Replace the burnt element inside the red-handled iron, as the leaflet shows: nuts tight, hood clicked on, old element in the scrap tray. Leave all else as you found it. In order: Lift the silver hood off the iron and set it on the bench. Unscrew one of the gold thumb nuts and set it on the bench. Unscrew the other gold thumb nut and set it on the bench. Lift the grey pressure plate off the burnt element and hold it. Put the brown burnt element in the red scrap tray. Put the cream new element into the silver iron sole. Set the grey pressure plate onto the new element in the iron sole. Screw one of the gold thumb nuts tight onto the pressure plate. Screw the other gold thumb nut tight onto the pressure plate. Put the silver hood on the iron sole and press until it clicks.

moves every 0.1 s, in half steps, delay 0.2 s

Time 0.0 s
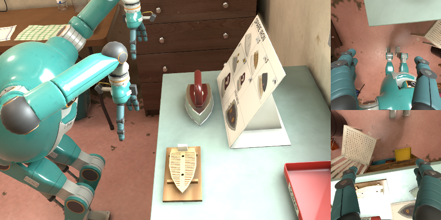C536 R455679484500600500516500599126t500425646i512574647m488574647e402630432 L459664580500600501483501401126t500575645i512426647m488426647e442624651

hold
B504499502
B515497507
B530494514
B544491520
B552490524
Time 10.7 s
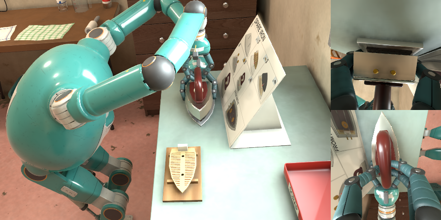C536 R513673536499600500400499504019t500481645i512516647m488517647e485629468 L513702542492563423600505495096t500556646i512445647m488442646e480646650

R502490501 L500496523t500509500i500492500m500493500
R500488500 L500492536500500506500t500512499i500492500m500490500
R499488502 L501490547498500506500t500510498m500494500e475504529
R499488502 L501490551497498503500t500503499e470502532
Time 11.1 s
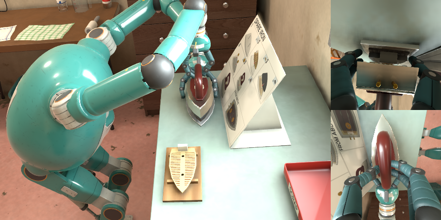C536 R514671536499600500400499504018t500481645i512516647m488516647e484628468 L513701546491564424600507495109t500563646i512439647m488438646e479645651

R498486499 L502490549497500503500t500499500e471500530
R498486499 L501492545497500503500m500501500
R495488496 L501492539497500503500t500492500i500503499m500505500
R481492487 L500496523t500487500i500510499m500513500
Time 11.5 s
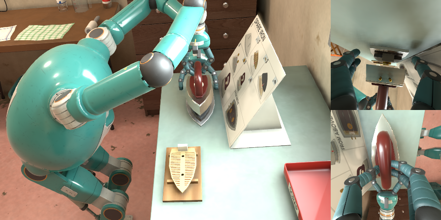C536 R513668536499600500400499504018t500481645i512516647m488516647e484627469 L514699558490562422599510495117t500568645i512435647m488433646e472646659

R464494477 Li500511499m500513500
R450496468 Lt500492500i500512500m500513500
R443496463 Lt500495500i500511500m500506500
R445498464 L500500500t500496500i500506500m500506500
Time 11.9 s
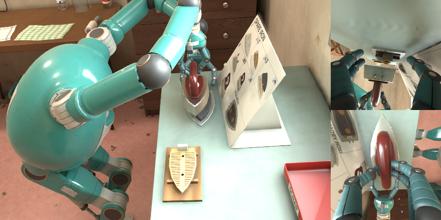C536 R508667532500600500400500504018t500481645i512516647m488516647e482626465 L514698561489561422599511495095t500556645i512445646m488445646e470647661

R453498471 Lt500494500i500505500m500505500
R472498484 Lt500500501i500503500
Lt500488501i500514500m500513500
Lt500497500i500501500m500501500
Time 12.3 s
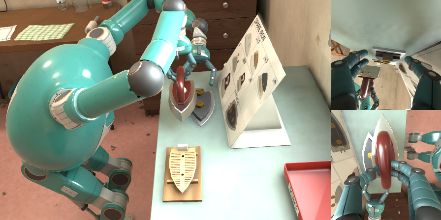C536 R497667525500600500400500504018t500481645i512516647m488516647e478625454 L514698560489561422599511495081t500551646i512453646m488453646e470647661

Lt500495499i500502500m500503500
Lt500502499i500494500m500495500
hold
hold
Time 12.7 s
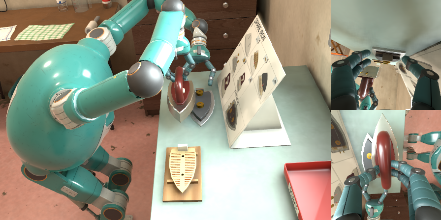C536 R497667525499600500400499504018t500481645i512516647m488516647e478625454 L514698561489561422599511495071t500546646i512458646m488458646e470647661

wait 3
R498498499
hold
R498498499
hold
hold
R503492467e486500474 L501500485500502500500
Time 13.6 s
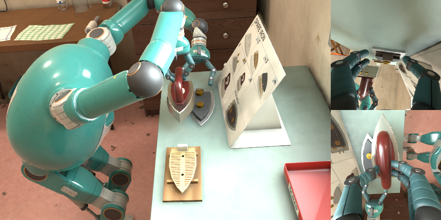C536 R496667525499600500400499504018t500481645i512516647m488516647e478625454 L514698561489561422599511495076t500547645i512454646m488454646e470647661

R508486433e471502448 L502500469
R511482408e464508433 L502500458500504500500
R512480398e460512431 L503500461
R511480394e456516432 L502504469500502500500
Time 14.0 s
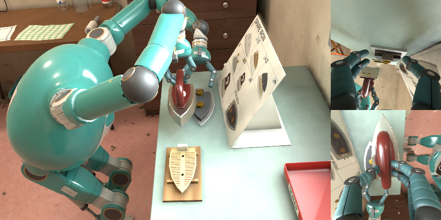C536 R498665513499600501400499504018t500481645i512516647m488516647e473626445 L514698555487561422599511493076t500547645i512454646m488454646e474647658

R511480394e454516437 L500508477500502500500
R511478394 L500512487
R511478394 L501516496
R513480396 L500520500
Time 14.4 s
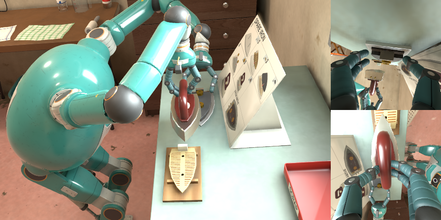C536 R501660490499600501400499504018t500481645i512516647m488516647e463630431 L514700550486561422599511491076t500548645i512454646m488454646e478647654

R513480396 L497520501
R515482395e459502471 L497520501
R521488397e459494477
R535504404498498499500e475502485
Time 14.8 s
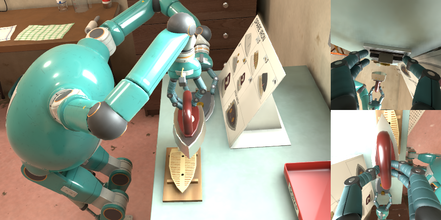C536 R503657469499600501400499504018t500481645i512516647m488516647e456633424 L515701550486560421599512492077t500548645i512453646m488454646e478648654

R551526414e496512492
R565546434e515516501 Li500501502
R571558453e527516507
R574564464e534518512 Li500503501
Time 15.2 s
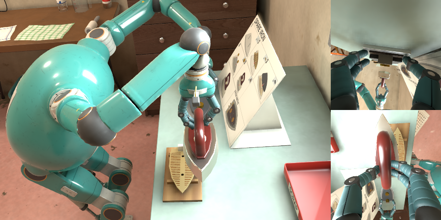C536 R512660449499600501400499503018t500481645i512516647m488516647e451633420 L514701550486561422599511492077t500547645i512452646m488454646e478648654

R567564470e533516514 Li500503501
R546556482 Lt500499501
R524546491 Li500504501
R509532499
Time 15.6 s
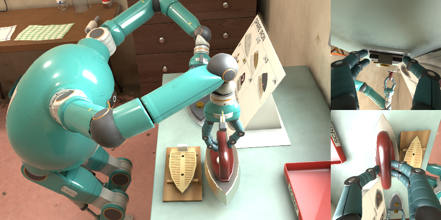C536 R526673441499600501400499503018t500481645i512516647m488516647e457637422 L514701550487561422599511491077t500547645i512452647m488454646e478648654

R504522501
Li500505500
R502502501 L497514501502502501500
Li500505500
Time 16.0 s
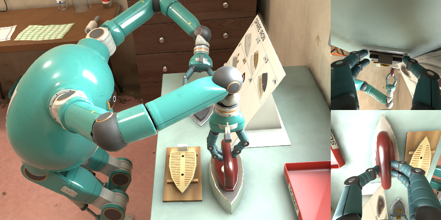C536 R528680441500600500400500503018t500481645i512516647m488516647e458640422 L514701550487561422599511492077t500547646i512452647m488454646e478648654

Lt500499500i500505500
R499502502t500527487i500479491m500479491
Rt500510497i500492498m500492498 Li500506500
Rt500499500i500501500m500501500
Rt500498500i500502500m500502500
Rt500497500i500503500m500503500
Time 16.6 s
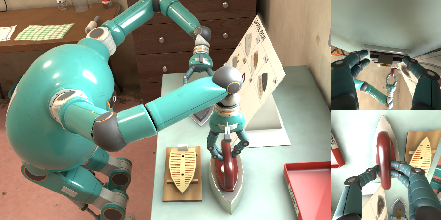C536 R528680441500600500400500503021t500479645i512517647m488517647e458640422 L514701550486561422599511491077t500548646i512453646m488454646e478648654

Rt500497500i500504500m500504500
R503502499t500492500i500509500m500509500 Lt500498500
Rt500495500 Li500506500
hold
Ri500502500 Lt500497500
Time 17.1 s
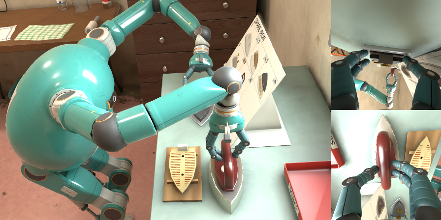C536 R528680441500600500400500503030t500475645i512522647m488522647e458640421 L514701550486561422599511491077t500548646i512453646m488454646e478648654

Rm500500499 Li500507501
hold
L499514502
hold
Lt500497500
Li500508500
hold
R502502501
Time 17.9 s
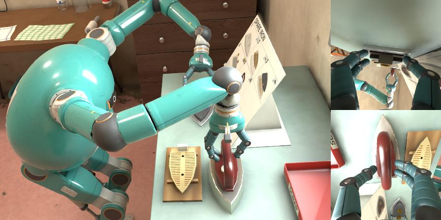C536 R528680441500600500400500503038t500472645i512527647m488527646e458640422 L514701550486561422599511491077t500548645i512453647m488454646e478648654

Lt500496500
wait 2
R501478503 Li500509500
R501456511499498502500t500504500i500495499m500497500
R497452539500488500500t500505500i500494499m500496500
R492462567500478500500t500505500
R486474590500472500500t500505500i500496500m500496500 Lt500495501
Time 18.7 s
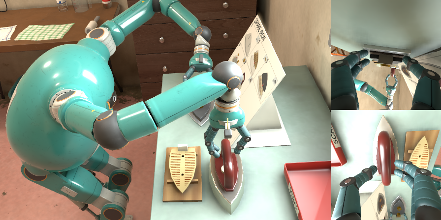C536 R528675442499600500400499502037t500472645i512526647m488526646e459638423 L514701550486561422599511491077t500548645i512453647m488454646e478648654

R485482605500470500500t500501500i500500501m500499500e517482523
R484486609500468500500t500509497i500494498m500494498e522480529
R483488610500468500500t500501500i500498500m500498500e527484533 Lt500495500i500510500
R484500609502468501500t500509497i500493498m500494499e530486536
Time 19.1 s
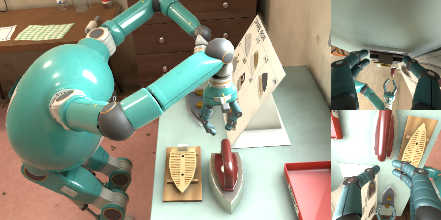C536 R524668463500600500402500480027t500478645i512521647m488522646e463634429 L514701550486561422599511491077t500548646i512453647m488454646e478648654

R485514609502466501500t500497501i500501501m500500501
R485532605500468500500
R484544602500470500500m500502501
R486552597502470501500t500498501
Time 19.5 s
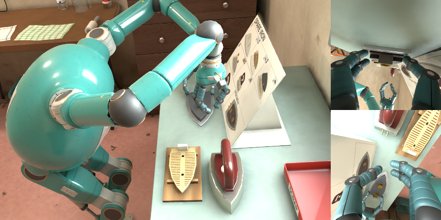C536 R520670487500600500410500456018t500483644i512517646m488518646e471632437 L514701550486561422599511491077t500548646i512453647m488454646e478648654

R486556595502470501500 Lt500494500i500511500
R486560595502470501500e538512549
R487558593502470501500
R487550580500474500500
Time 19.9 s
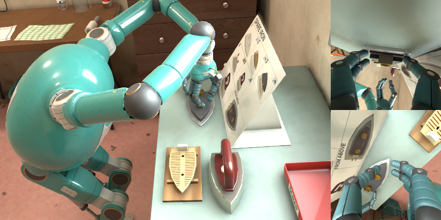C536 R516681508500600500422500437023t500479645i512519647m488519646e479635447 L514701550486561422599511491077t500548646i512453647m488454646e478648654

R490540564500480500500 Li500511499
R496522537
R500508513503496499500
Lt500494499
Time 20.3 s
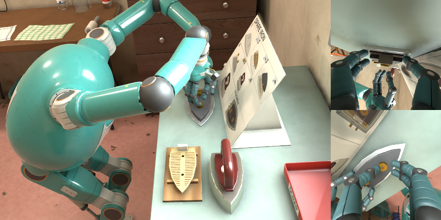C536 R514691524500600499435499424023t500479645i512519647m488519646e485638456 L514701550486561422599511491077t500548646i512453646m488454646e478648654

R501500496500500500500 Li500512500
hold
Lt500493500
L499514502
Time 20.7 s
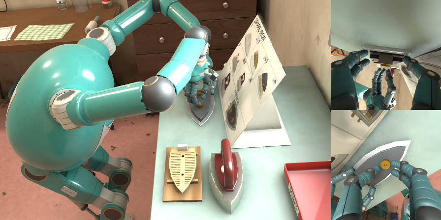C536 R514691525500600500435500424023t500479645i512519647m488519646e485638455 L514701550486561422599511491077t500548645i512453646m488454646e478648654

Li500513500
R502500501500508500500
R504500501500544500500
R506502502502584501500e494482504
R506502502502602501500
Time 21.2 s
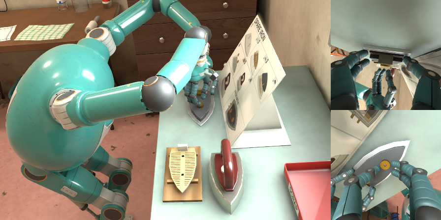C536 R514691525500600500430500428023t500479645i512519647m488519646e485637456 L514701550486561422599511491077t500548645i512453646m488454646e478648654

R503500499500606500500 Lt500492500i500514500
R503500499500606500500 Lt500492501
R501500498500606500500 Li500514501
R501500498500606500500e490478503
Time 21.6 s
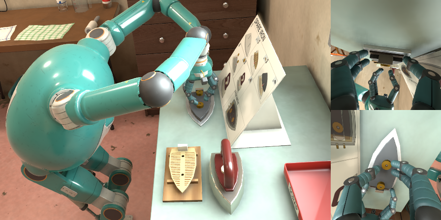C536 R514691525500600500400500496023t500479645i512519647m488519646e483633456 L514701550486561422599511491077t500548645i512453646m488454646e478648654

R500500500500606500500
R500500500500606500500 Li500515500
R500502500502606501500 Lt500492500
R500500500502604501500e490478505
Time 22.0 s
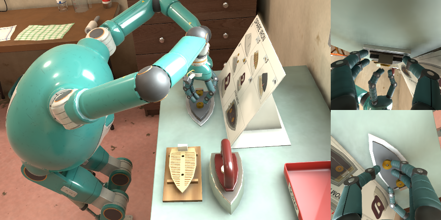C536 R514691525500600500420500561023t500479645i512519647m488519646e482630457 L514701550486561422599511491077t500547646i512453647m488454646e478648654

R501500498500598500500
R502500501500562500500 Li500515499
R502502501500522500500
hold
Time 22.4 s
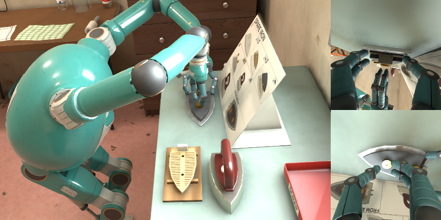C536 R514691524500600500491500600023t500479645i512519647m488519646e480625458 L514701550486561422599511491077t500547646i512453647m488454646e478648654

Li500516499
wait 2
R500508500t500499500i500501500m500501500 Lt500491499
R499516502501500503500
R500518500
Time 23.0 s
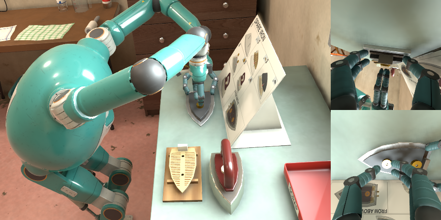C536 R514691524501600500495500600023t500479645i512519647m488519646e480625458 L514701550486561422599511491077t500548646i512453647m488454646e478648654

R502516501
R502512501 Li500517498
R502510501t500504500i500496500m500496500
R502506501500498500500t500505500i500495500
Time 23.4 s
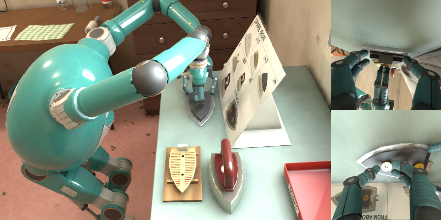C536 R514694525499600500495500600025t500478645i512520647m488520646e480627458 L514701550486561422599511491077t500548645i512453647m488454646e478648654

R502502501500494500500i500495500m500495500
R502502501500492500500t500499500i500500499m500495500
R503502499500486500500t500501500i500499500m500499500 Lt500490500
R503502499500450500500t500508497i500494498m500496498
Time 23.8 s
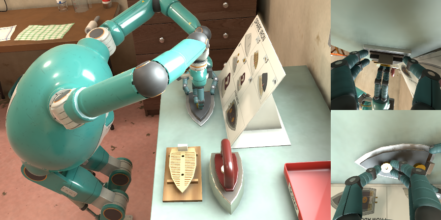C536 R514696525499600500493500600019t500481646i512517647m488517647e481627458 L514701550486561422599511491077t500548645i512453646m488454646e478648654

R503500499498410499500t500515494i500488496m500491496
R502500501498390499500t500513495e508518496 Li500518499
R502500501500386500500i500489496m500491497
R502500501500384500500t500512496i500489496
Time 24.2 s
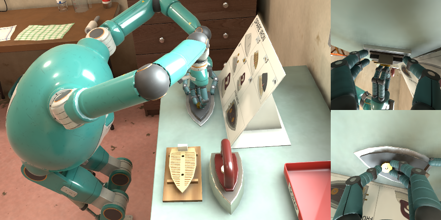C536 R514696525500600500448500585015t500484645i512516646m488515646e482631457 L514701550486561422599511491077t500548645i512453646m488454646e478648654

R502502501500386500500t500512495m500491497e507516498 Lt500489500
R500502500499386502500t500513495i500488496m500490496
R500502500498386499500t500515494i500487495m500488496
R500502500500386500500t500516493i500486495m500488495 Li500519499
